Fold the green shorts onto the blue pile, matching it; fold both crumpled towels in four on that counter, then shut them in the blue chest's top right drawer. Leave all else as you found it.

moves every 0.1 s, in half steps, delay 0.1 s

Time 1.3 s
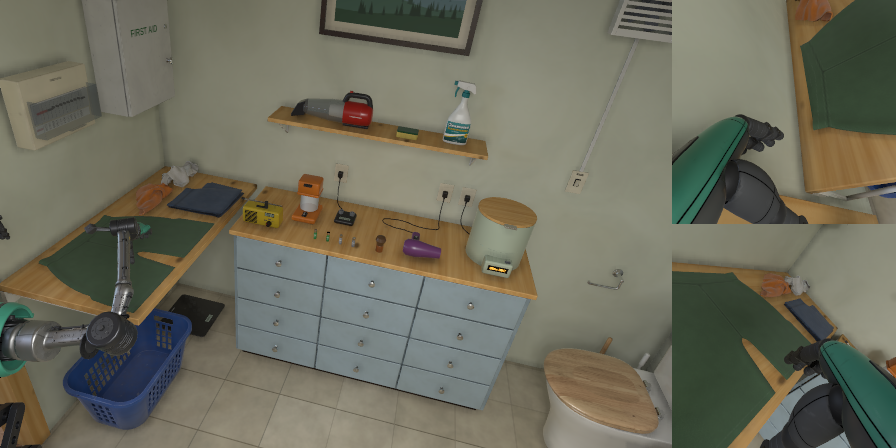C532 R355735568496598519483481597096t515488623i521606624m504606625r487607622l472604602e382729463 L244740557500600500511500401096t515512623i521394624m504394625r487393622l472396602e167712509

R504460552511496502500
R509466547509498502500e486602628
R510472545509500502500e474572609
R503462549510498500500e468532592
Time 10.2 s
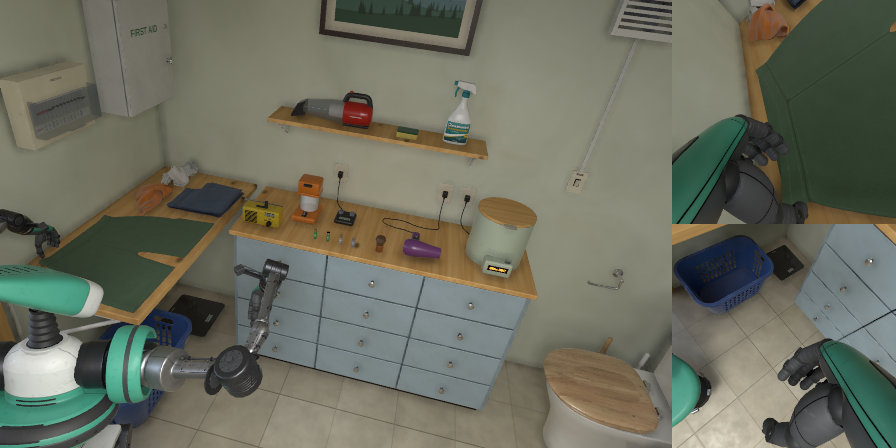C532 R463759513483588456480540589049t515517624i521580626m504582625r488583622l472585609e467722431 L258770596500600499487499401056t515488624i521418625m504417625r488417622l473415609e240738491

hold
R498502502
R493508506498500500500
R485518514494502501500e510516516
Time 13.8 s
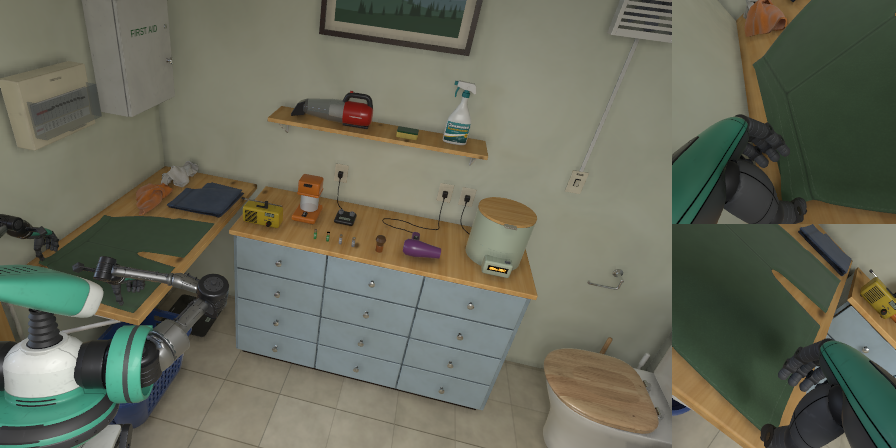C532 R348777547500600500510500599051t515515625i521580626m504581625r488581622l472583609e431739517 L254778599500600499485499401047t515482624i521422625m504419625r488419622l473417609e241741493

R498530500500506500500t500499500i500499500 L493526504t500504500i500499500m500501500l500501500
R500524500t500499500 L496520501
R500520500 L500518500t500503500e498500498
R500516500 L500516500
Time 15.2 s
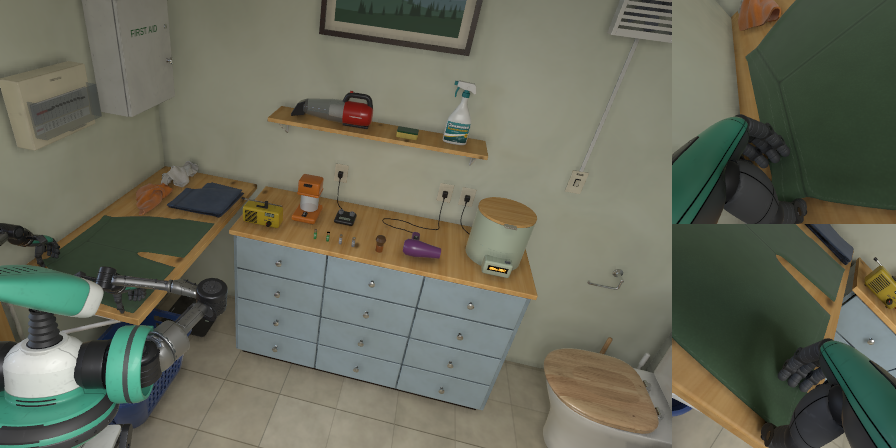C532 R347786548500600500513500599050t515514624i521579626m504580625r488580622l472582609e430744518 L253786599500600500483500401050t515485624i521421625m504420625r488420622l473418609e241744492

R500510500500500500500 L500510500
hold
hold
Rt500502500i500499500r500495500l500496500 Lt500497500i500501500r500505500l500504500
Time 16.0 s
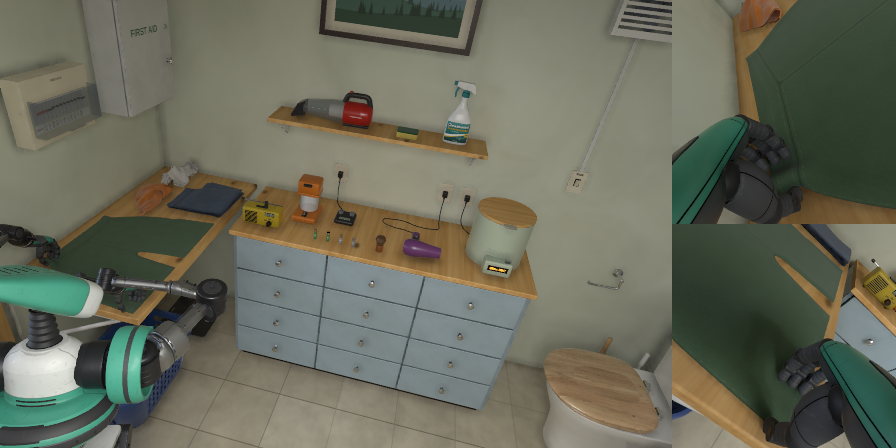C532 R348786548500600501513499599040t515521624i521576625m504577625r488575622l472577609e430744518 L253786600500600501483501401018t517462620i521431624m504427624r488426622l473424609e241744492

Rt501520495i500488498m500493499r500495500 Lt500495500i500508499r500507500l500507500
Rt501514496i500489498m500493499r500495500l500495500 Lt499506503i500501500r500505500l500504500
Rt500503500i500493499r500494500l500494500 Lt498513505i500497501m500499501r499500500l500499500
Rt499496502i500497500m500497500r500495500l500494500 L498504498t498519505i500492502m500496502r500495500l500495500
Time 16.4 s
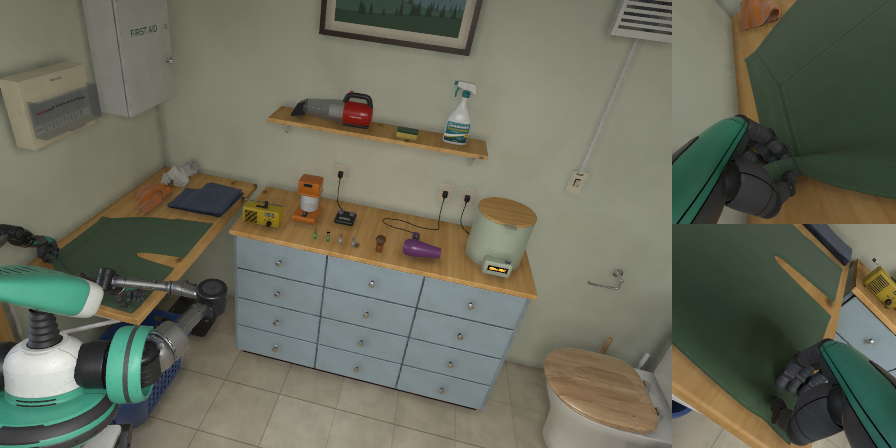C532 R348786548499600501513499599012t516540620i521565624m504569623r488567622l472569609e430744518 L253786600500600501483501401015t516463621i521436623m504431624r487431622l473429609e241744492

Rt499493503i500499501m500499501r500496500 Lt498519504i500490502m500495502l500495500
Rt499493502i500500501r500497500l500497500 Lt499514502i500490502
R500504498t499494502m500499501r500497500 Lt500506501i500492501m500496501
Rl500498500 Lt500502500i500493501r500499500
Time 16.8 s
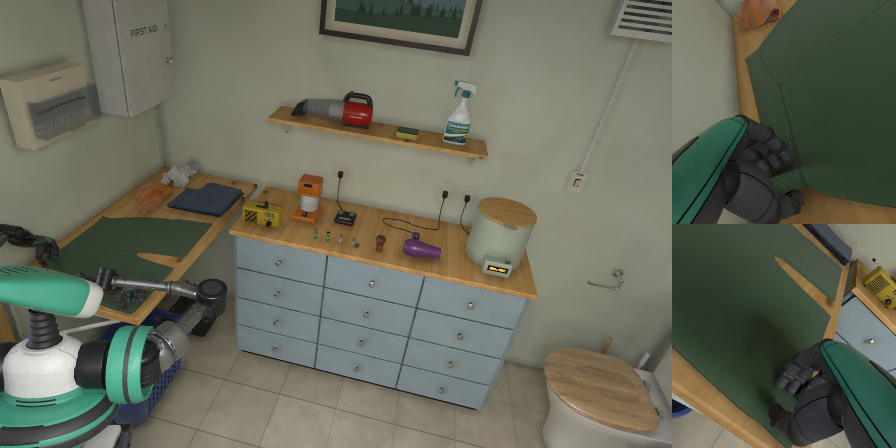C532 R347786548499600501513499599019t515533623i521566625m504568625r488564622l472566609e430744518 L253786599500600501483501401036t515479624i521429625m504428625r488427622l473425609e241744492

Rt500496501 Li501493501
Ri500501500 Lt500496499i500499500m499500500r500505500l500505500
Rt500494501i500502500m500501500r500504500l500503500 Lt501490499i500504500m500502500r500506500l500506500
Rt500493501i500504500m500502500r500507500l500507500 Lt500499500i501500500m499500500r500502500l500502500
Rt500492501i500505501m500503501r500508500l500508500 Lt500492499i500504500m500503500r500502500l500502500
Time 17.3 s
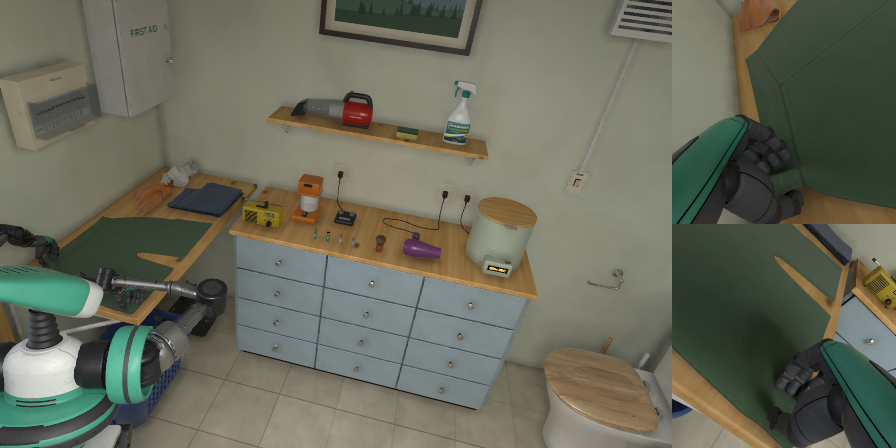C532 R348786548499600501513499599022t515530623i521566624m504568624r488566622l472568609e430744518 L253786599500600501483501401030t516473624i521430625m504428625r488431622l473429609e241744492

Rt499491501i500505501 Lt500491498i500506499m500504500r500502500l500502500
Rt499491501i500505501m499503501 Lt501492498i500505499
Rt500496501i500503501m499502501r500498500l500498500 Lt501494498i500505499m500504499r500503500l500503500
Rt500505500i500499500m499500500r500493500l500494500 Lt500495499i500504499r500503500l500503500
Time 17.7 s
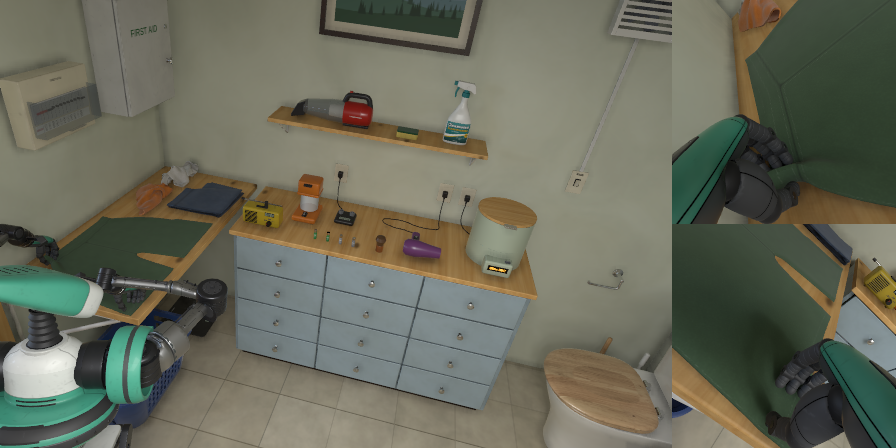C532 R347786548499600501513499599030t515525624i521569625m504569625r488571622l472573609e430744518 L253786599500600501483501401018t516466622i521435624m504431624r488434622l473432609e241744492

Rt501512498i500495499m500498500 Lt500498500i500503500m500502500
Rt502519495i500492498m500496499 Li500501500r500502500l500502500
Rt502518495i500490498m500495499l501498500 Li500501500m500502500l500502500
Rt501516494i500490497m500494498r500498500l501498500 Lt500493498i500504499m500504499r500502500
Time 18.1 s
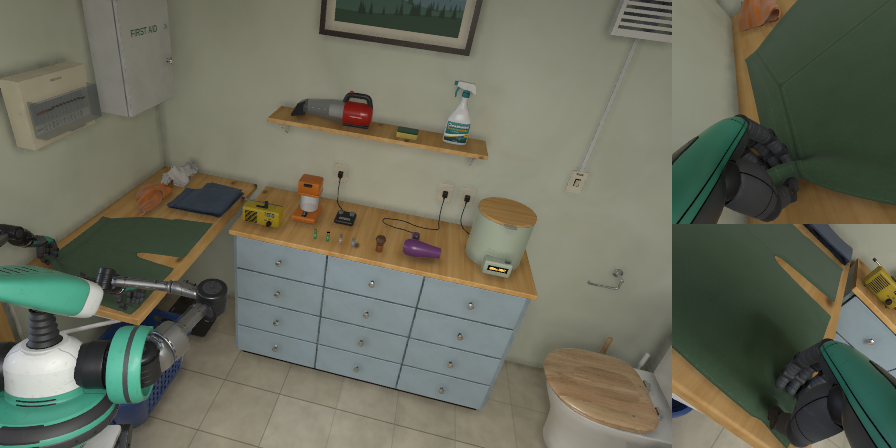C532 R347786548499600501513499599012t516539621i521564624m504567624r488564622l472567609e430744518 L253786599500600501483501401015t516464622i521437624m504433624r488436622l472434609e241744492

Rt501513495i500490497m500494499l500497500 Lt501490497i500506499m500505500
Rt501510496i500491498m500494499r500497500l500497500 Lt502481492i499511497m500507499l500501500
Rt501513494i499489497m500495499l500497500 Lt502480491i499512496m500508498r500502500l500502500
Rt501515493i499487496m501495499r500497500l500497500 Lt502480490i499513495m500508497r500502500l500503500
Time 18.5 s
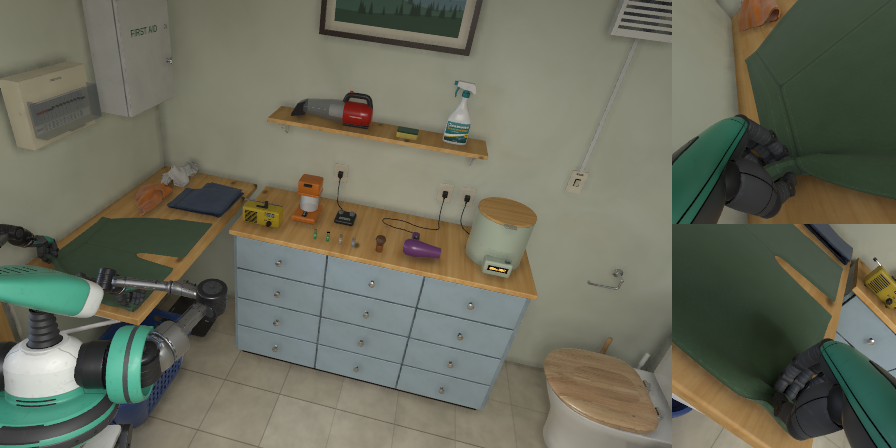C532 R348786548499600501513499599000t517546619i521560624m504560623r488561622l472563609e430744518 L253786599500600501483501401002t516456620i520440624m504437624r488438622l472436609e241744492

Rt502517492i499486495m501494499r500497500l500497500 Li500514495r500503500l500503500
Rt502519490i500484494m500494498r500497500 Lt503480490i500516495m501507498
Rt502519490m500493498r500497500l500498500 Lm501508498r500502500l500502500
Rt502520490i499483494l500498500 Lt502479489i499517494r500502500l500502500
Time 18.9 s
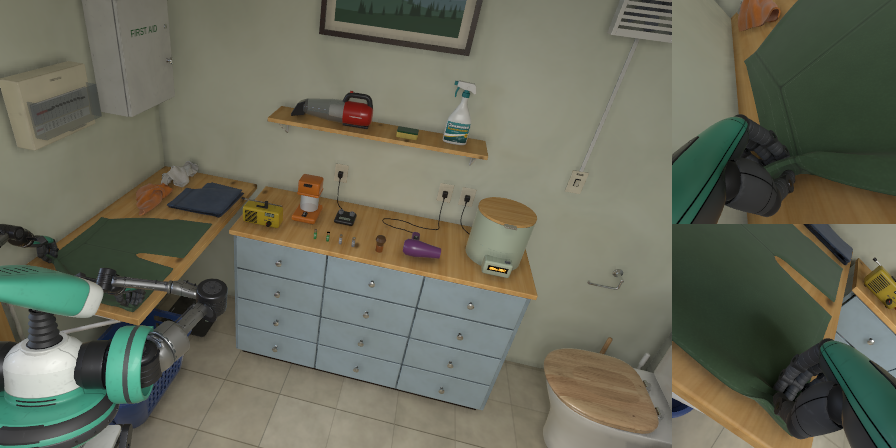C532 R347786548499600501513499599000t517546620i521561624m504559624r488558622l472560609e430744518 L253786599500600501483501401001t517455620i521440624m504439624r488441622l472439609e241744492

Ri498482494 Lt502478489i499518493m500509497r500503500l500503500
Rt502521489m500493497r500499500l500498500
Rt502522488i499481493m500492497r500498500 Lt503477488m500509497
Ri499480492 Li499519493r500501500l500501500
Rl500499500 Lm500510496r500501500
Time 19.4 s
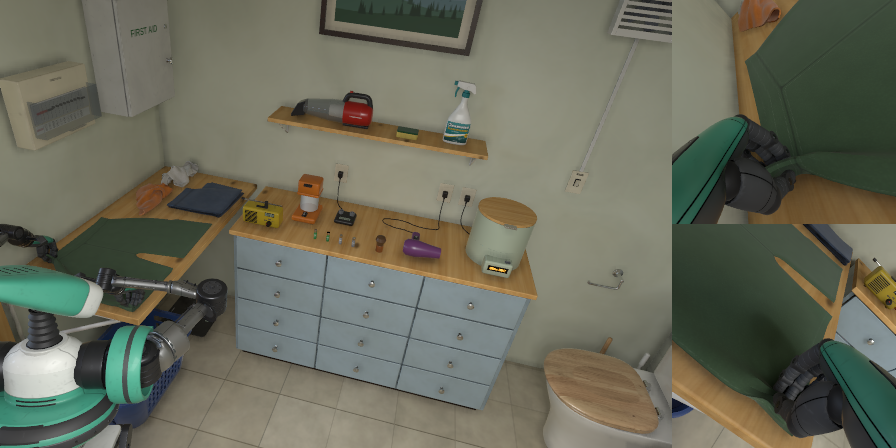C532 R347786548499600501513499599000t517546620i520561625m504558624r488555622l472558609e430744518 L253786599500600501483501401000t517455621i521440625m504440625r488444622l472442609e241744492

Lt502477487l500501500
Lt502476487i498519492m500510496r500502500l500501500
Ll500501500
Rm501492497 Li498520492l500501500
Lt503475487
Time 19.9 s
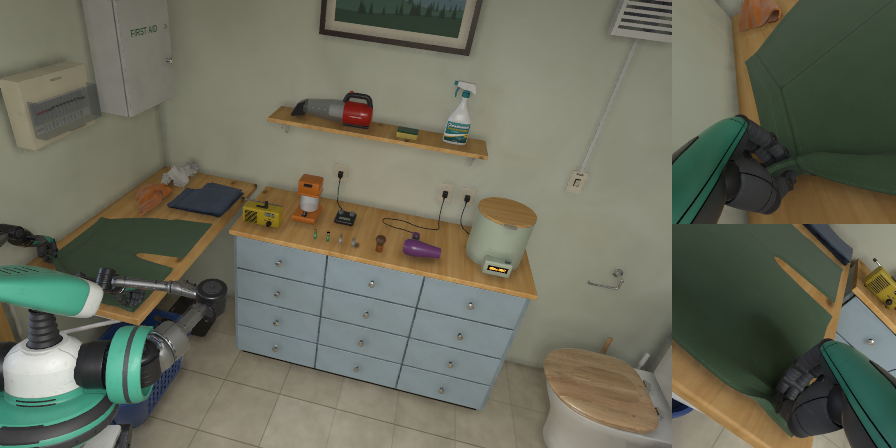C532 R347786548499600501513499599000t516546620i518561625m504558624r488555622l472557609e430744518 L253786599501600501483501401000t516455621i519441625m504441625r488446622l472444609e241744492

Rr500499500
Rt504523488l500499500 Lm501510496l500501500
R502504500 L496506501r500501500
R502494502i502479492 L496500501t504475486
R503482503 L496492501i502521491
R501472506t503523487 L497486503
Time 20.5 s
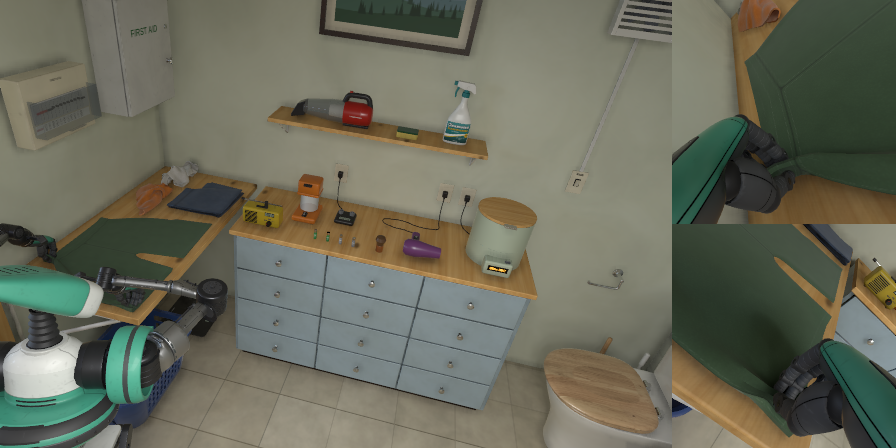C532 R348784548500600500513500599000t518547621i523561626m504557624r488554622l472556609e430743518 L253785600500600500483500401000t517455621i520441626m504441625r488447622l472445609e241744492

R502468508m501492497r500499500l500499500e500478498 L500480502
R502470510t501523487 L502480502t501474486i495520492l500501500
R503470514i496478492 L501480504m500509496
R503470514 L501482506r500501500
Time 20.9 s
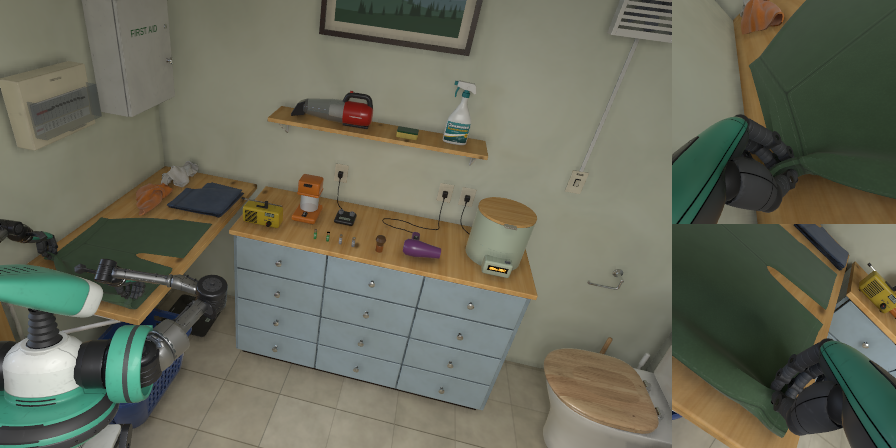C532 R348777551500600500513500599000t519547621i524561626m505555624r488553622l472555609e430740518 L253780600500600500483500401000t518455622i521441626m503443625r488447622l472446609e242742494

R504468516t501524487i496478491m500493497r500499500 L501480506t502474485i498522491m501509496
R504468518i495478491l500499500 L501480506502500502500t502473485m501509496l500501500
R506468519500502500500 L501480506504500501500t502473485r500501500
R505468521t502524486i496477490m500493496r500499500 L501482506504500499500
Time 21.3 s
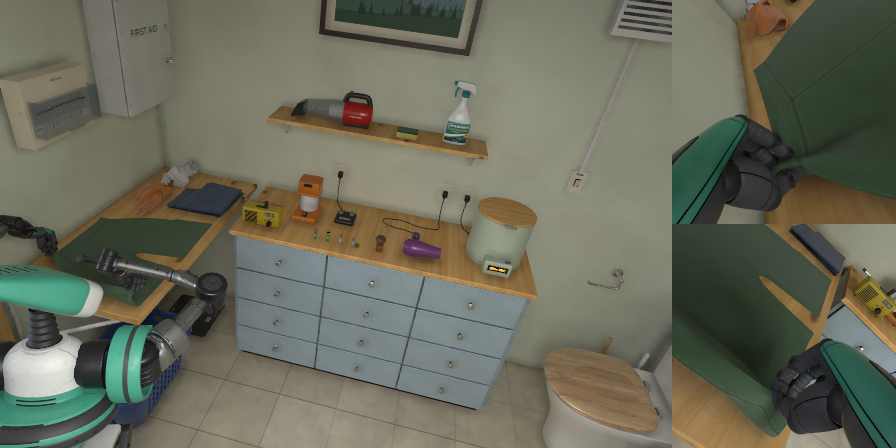C532 R349771554500600500514500599000t517548621i518562626m504554624r488552622l472554609e430737518 L253777602500600502483502401000t519454621i527442626m504447623r488448622l472447609e244740495

R506468527i501475490m501493497l501499500 L502482508504500499500m501506497r500501500l500501500
R507470531500502500500t501523487 L503480512504500499500t500473485
R508468533 L505480511506500499500
R508466535 L505480513
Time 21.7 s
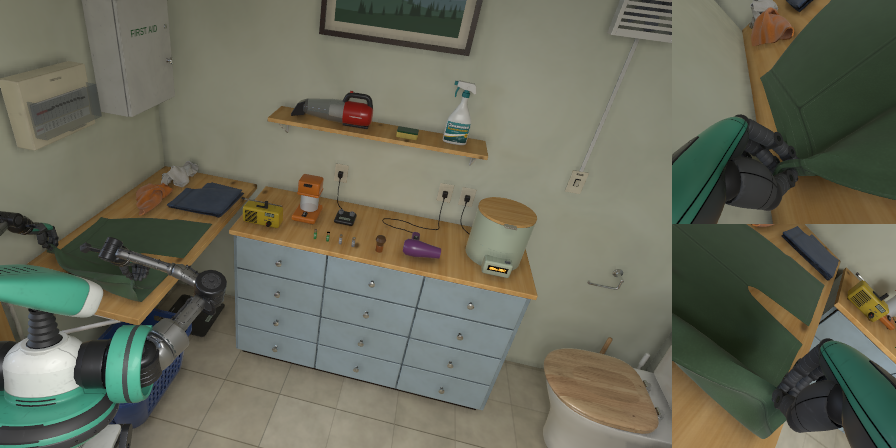C532 R351764561500600500515500599000t519550620i515562626m504551623r488552622l473553609e429735518 L254773604501600505483505402000t520454622i528442626m505448623r488449622l472448609e245739496

R509466539502502500500i504475490r500499500 L503480514504500499500
R512468542 L506480515506500499500r500501500
R510468545l500499500e494480499 L506482515506500499500
R511466547500502502500m500498499e490478500 L504480516504500501500
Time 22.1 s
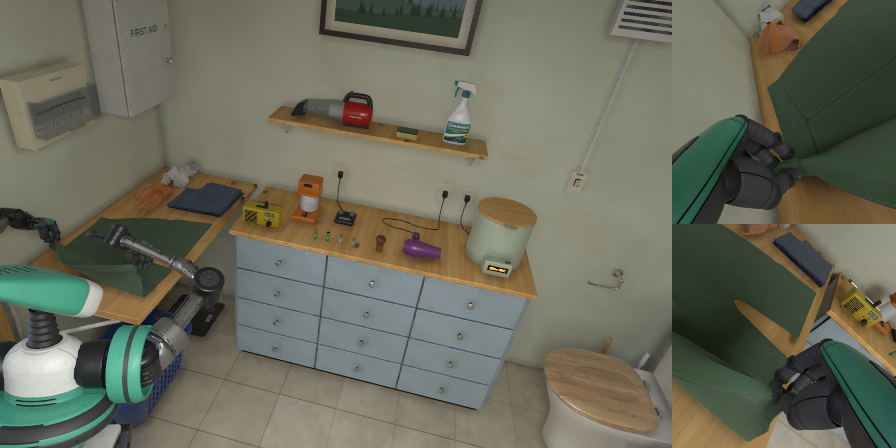C532 R353757571500600500515500599000t521554619i529559626m504550622r488551622l473553609e427731518 L255768608502600508483509402000t520454622i528442626m505448623r488450622l472448609e248738498

R512468544i491478491e486488503 L506482515504500501500
R508478527 L504486509
R502494508
Rr500499500
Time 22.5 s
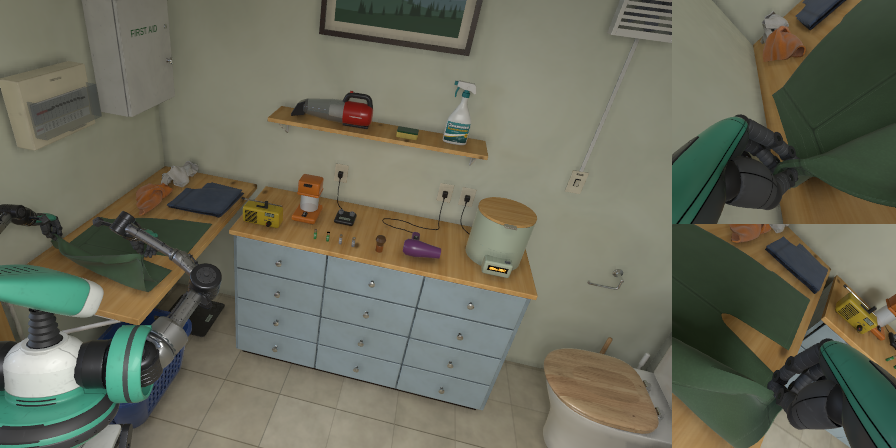C532 R354752577499600500516500599000t519555619i527558627m504550623r488551622l473552609e425730518 L256766610501599510483510402000t520454622i528442626m505448623r488450622l472448609e251737500

hold
L500500500
hold
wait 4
B501499500
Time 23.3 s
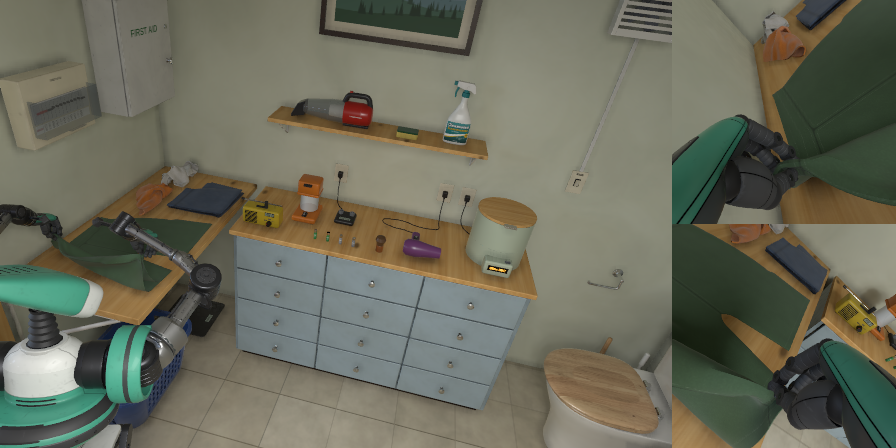C532 R354752577499600500516500599000t519555619i527558627m504550623r488550622l473552609e425730518 L256766610501599510483510402000t520454622i528442626m505448623r488450622l472448609e251737500

B504497501
B507493503
B511490504
B516487505
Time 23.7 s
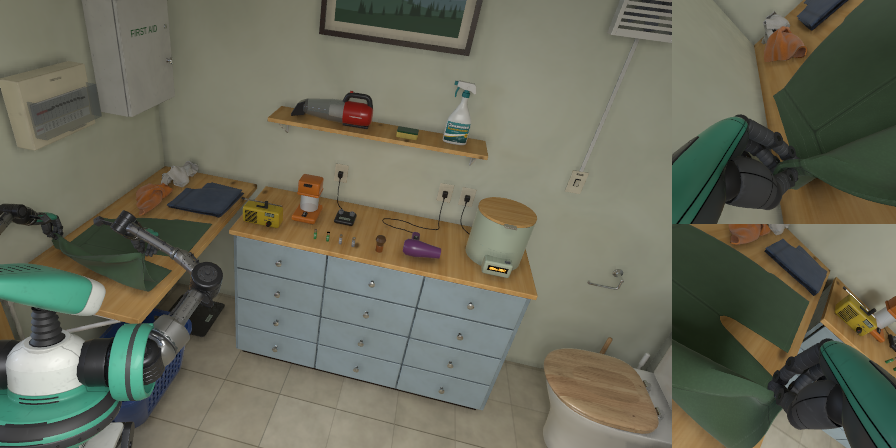C532 R355752580499600500516500599000t519555619i527558627m504550623r488550622l473552609e427730522 L257766612501599510484510402000t520454622i528442626m505448623r488450622l472448609e253737502

B519483507
B522480508
B525478509
B528476509
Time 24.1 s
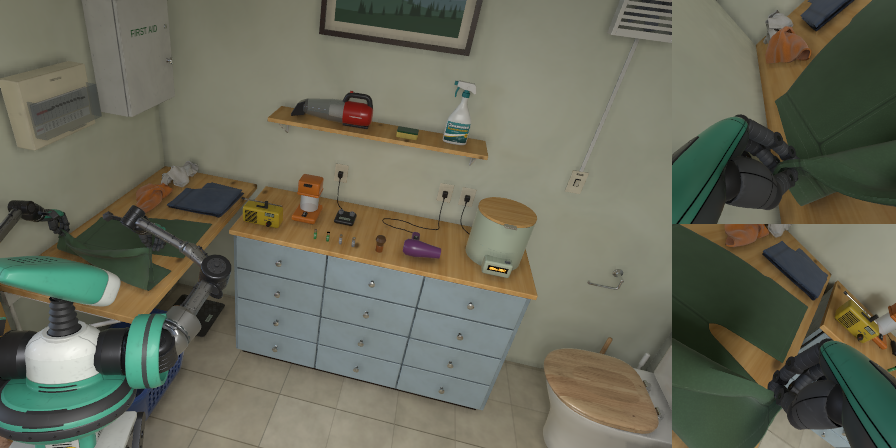C532 R359752592499600500513500599000t519555619i527558627m504550623r488550622l473552609e432730534 L260766622501599510487510401000t520454622i528442626m505448623r488450622l472448609e258737510

B531474510
B533473511
B534471512
B534470512
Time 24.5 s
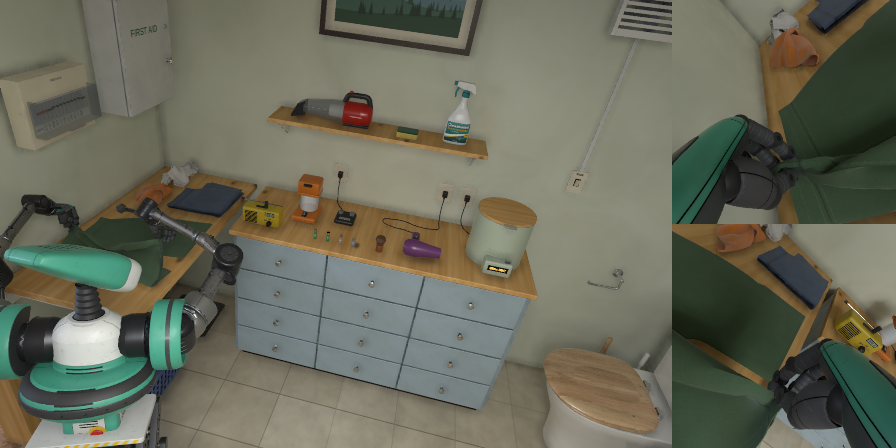C532 R364752609499600500510500600000t519555619i527558627m504550623r488550622l473552609e438730553 L263766635501599510490510401000t520454622i528442626m505448623r488450622l472448609e265737523

B535470512
B535470512
B534471512
B533472511
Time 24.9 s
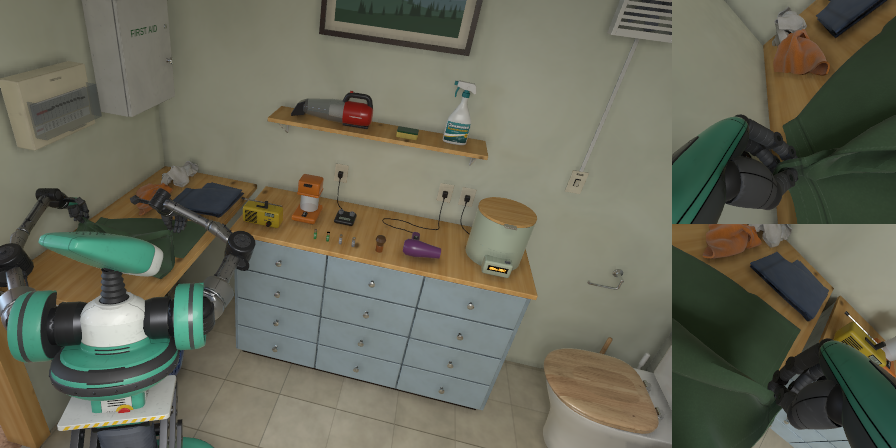C532 R368753624499600500506500600000t519555619i527558626m504550623r488550622l473552609e444730573 L267766647500599510493510401000t520454622i528442626m505448623r488450622l472448609e273737536

B532473510
B529474510
B527476509
B524479509
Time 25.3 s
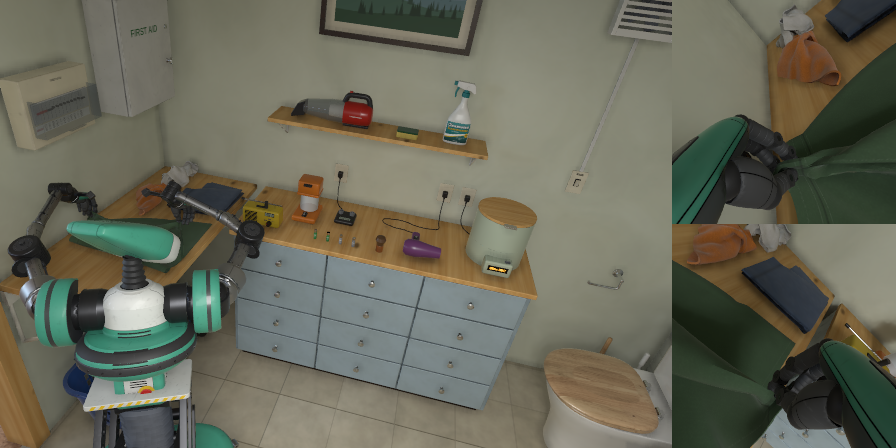C532 R372752640499600500503500600000t519555619i527558626m504550623r488550622l473552609e450730590 L270766660500599510496510401000t520454622i528442626m505448623r488450622l472448609e279737548

Rt500518489 B521482508
B518485506
B515488504
B510491503
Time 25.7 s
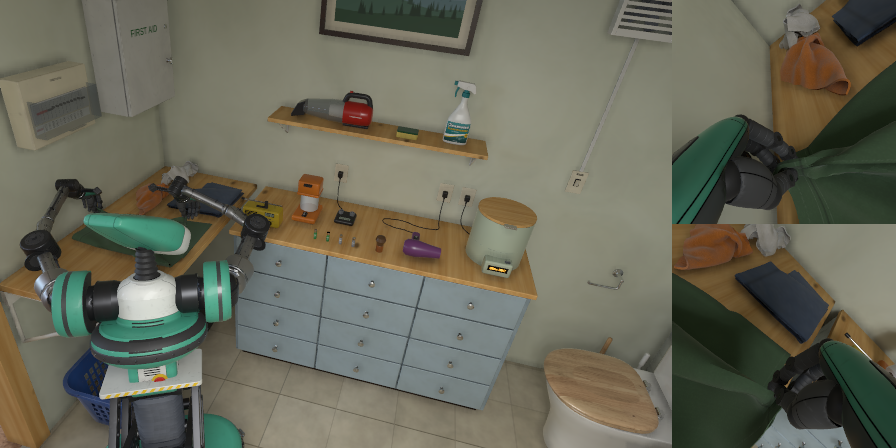C532 R373753648499600500502500600000t519555619i527558627m504550623r488550622l473552609e452730601 L271766666500599510498510401000t520454622i528442626m505448623r488450622l472448609e282737556

B506494502
hold
hold
hold
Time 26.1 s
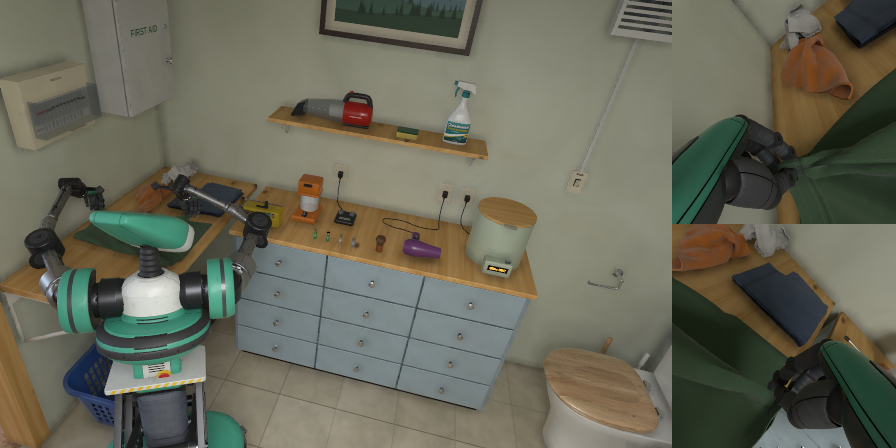C532 R373752650499600500501500600000t519555619i527558627m504550623r488550622l473552609e453730603 L271766667500599510498510401000t520454622i528442626m505448623r488450622l472448609e283737557

hold
hold
hold
hold
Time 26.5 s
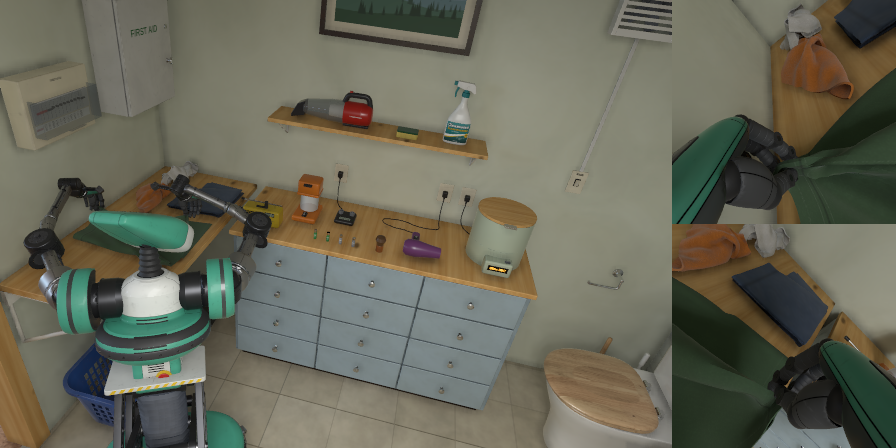C532 R373752650499600500501500600000t519555619i527558627m504550623r488550622l473552609e453730603 L271766667500599510498510401000t520454622i528442626m505448623r488450622l472448609e283737557

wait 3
R504502519 L501502504
R509508539 L500506508
R510512545 L500508510
R510514543 L500510510
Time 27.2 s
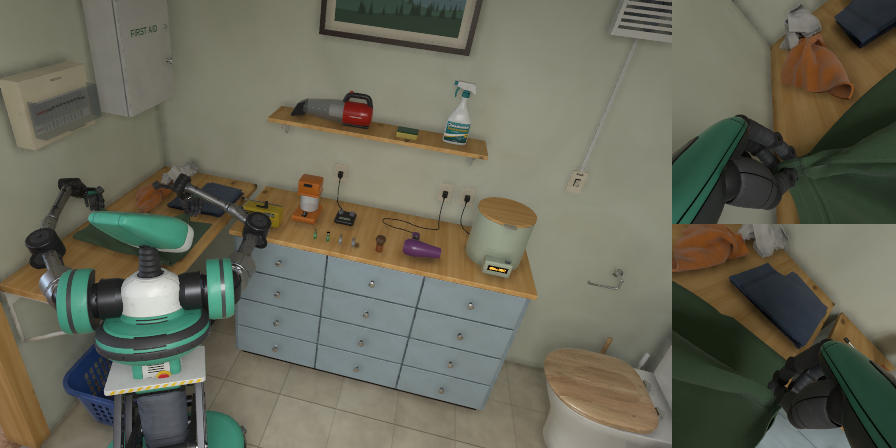C532 R375754656500600500501500600000t519555619i527558627m504550623r488550622l473552609e452731603 L271767669500599510498510401000t520454622i528442626m505448623r488450622l472448609e285737559

R509514541 L500510510
R509518539 L500510508
R509520539 L502510508
R508520537 L500512508
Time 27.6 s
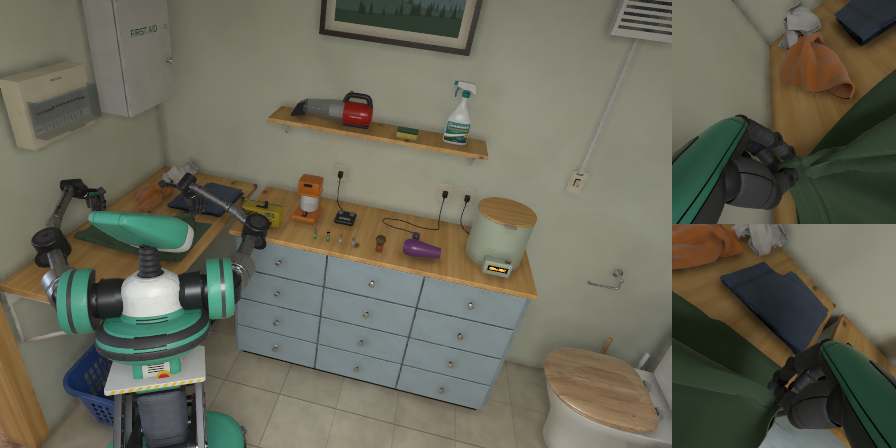C532 R377758665500600500501500600000t519555619i527558627m504550623r488550622l473552609e451733604 L271770671500599510498510401000t520454622i528442626m505448623r488450622l472448609e288738562

R506522534 L500512510
R506524534 L500512508
R507526531498504500500 L500512508500502500500
R507526531494508501500 L500512508498504500500
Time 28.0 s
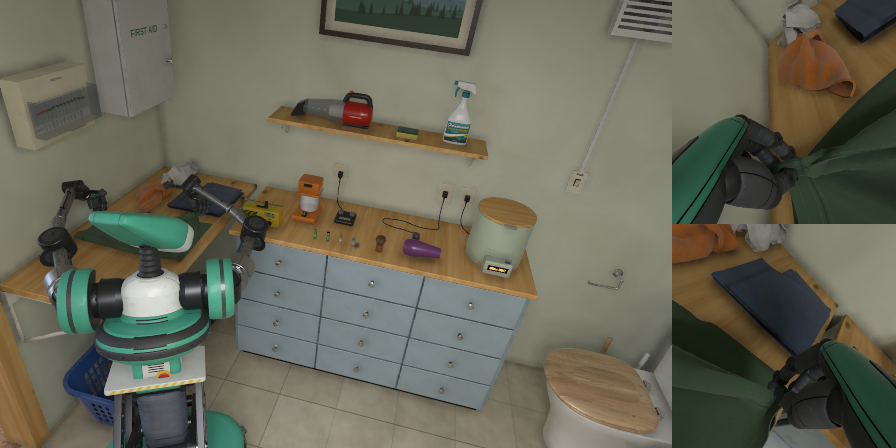C532 R378763672499600499501501600000t519555619i527558627m504550623r488550622l473552609e449736604 L271773673500599510498510401000t520454622i528442626m505448623r488450622l472448609e293738565

R507532529492510502500e477502505 L501510506498504500500
R506534527492510500500 L503506503e541492519
R506520515 L500502500500502502500e525494513
R501504504498502500500
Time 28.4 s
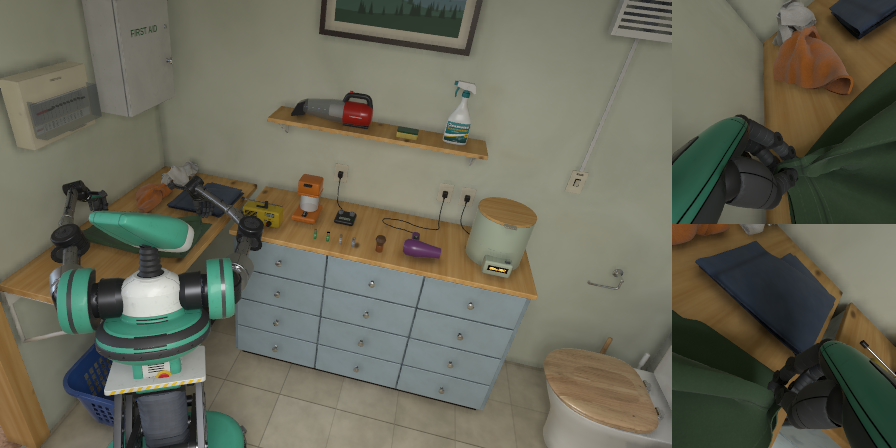C532 R379770678499600493508507599000t519555619i527558627m504550623r488550622l473552609e445736605 L271775674500600509495509401000t520454622i528442626m505448623r488450622l472448609e301737569

L500498498500500500500
hold
R502500498502500500500
hold
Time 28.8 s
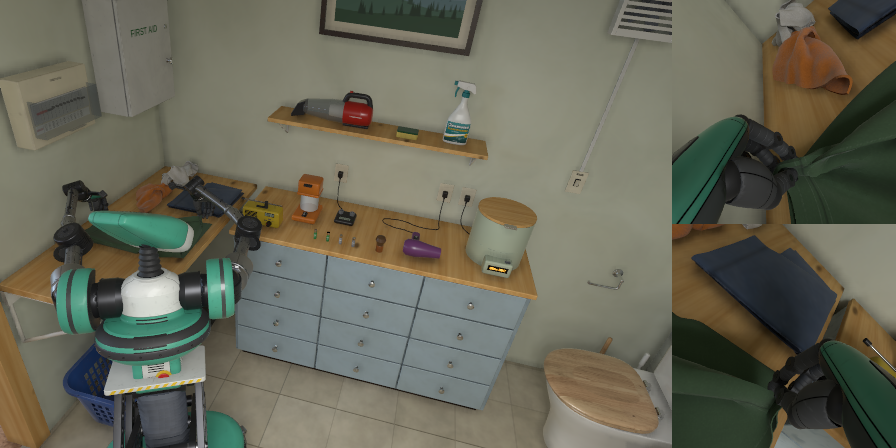C532 R379770678499600493509507599000t519555619i527558627m504550623r488550622l473552609e445736605 L271775674500600509495509401000t520454622i528442626m505448623r488450622l472448609e301737569

hold
R500498500
hold
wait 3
R501506506498502500500 L498502502504500499500e470512486
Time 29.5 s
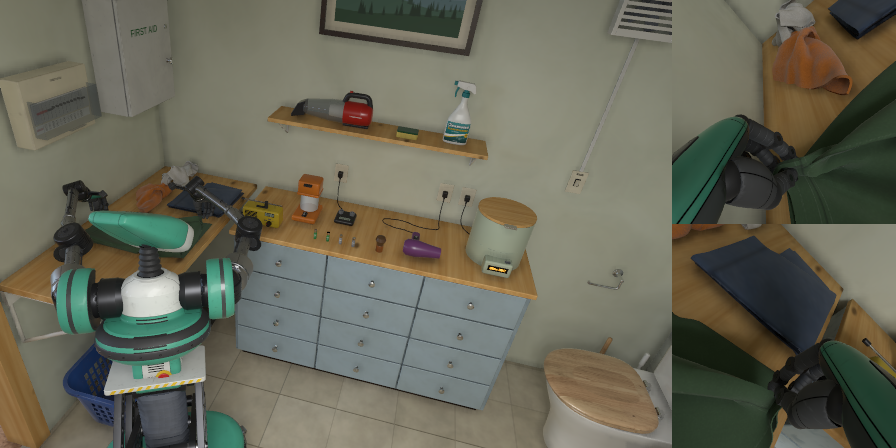C532 R379770678499600493509507599000t519555619i527558627m504550623r488550622l473552609e445737605 L272775674500600510495510401000t520454622i528442626m505448623r488450622l472448609e301737569

R503516512496504501500 L500508502506500499500
R503522514496504501500 L500514500508500498500
R503520514498504500500 L500512502508500500500
R505520513498504500500 L501512504508500500500
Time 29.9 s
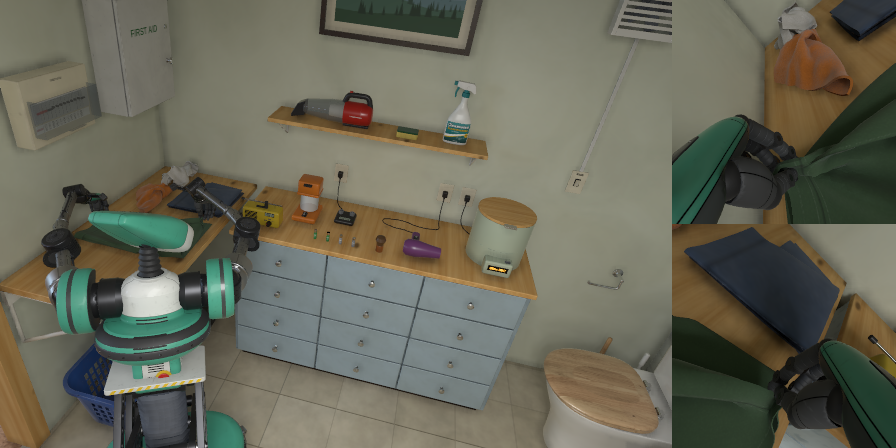C532 R380774681498600491512509599000t519555619i527558627m504550623r488550622l473552609e442738605 L271777675500599514495514401000t520454622i528442626m505448623r488450622l472448609e291741564

R507520513496506499500 L503510503510500498500
R505520513 L501512504510500498500
R503520512498504500500 L498512502508502498500
R505520513496504501500 L500512502508502498500
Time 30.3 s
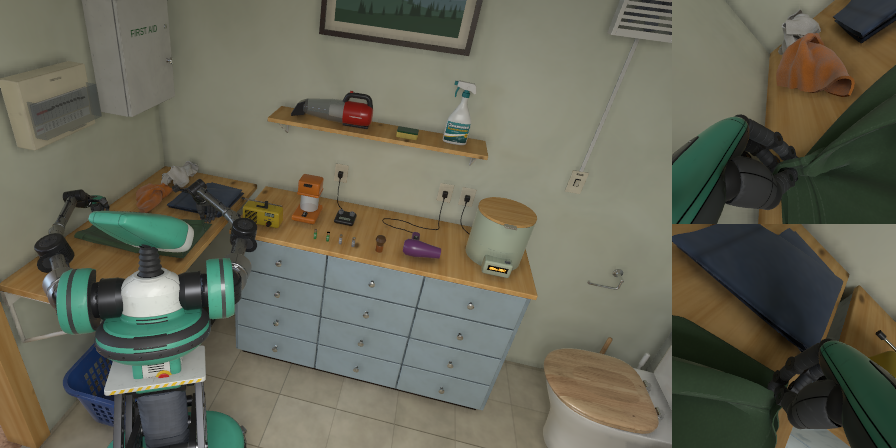C532 R381779684498599488515512598000t519555619i527558627m504550623r488550622l473552609e439740605 L271780676501598521495521402000t519453622i528442626m505448623r488450622l472448609e287745561

R505520513496504501500 L501510504508500500500
L500506502
hold
R500498500
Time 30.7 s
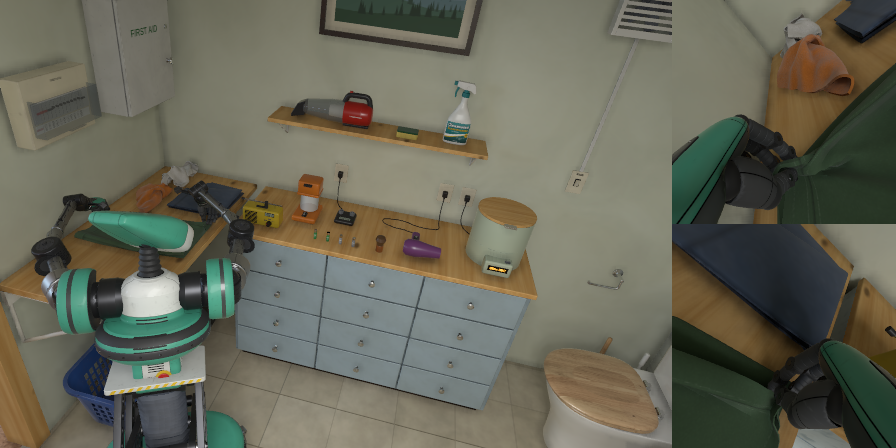C532 R381782685497599486517514598000t519555619i527558627m504550623r488550622l473552609e437741605 L272781676501597524495524403000t519453622i528442626m505448623r488450622l472448609e286746560

hold
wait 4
L500498500502500500500
R500500500502500500500t499509495i493483493m500499499r499502500l500502500 Lt499483492i492516494m500503499r500497500l500498500
R500500502504500499500t497491503i494493497m500505502r499508500l500506500 L500500500502498500500t497501500i493507497m499496501r499492500l499494500
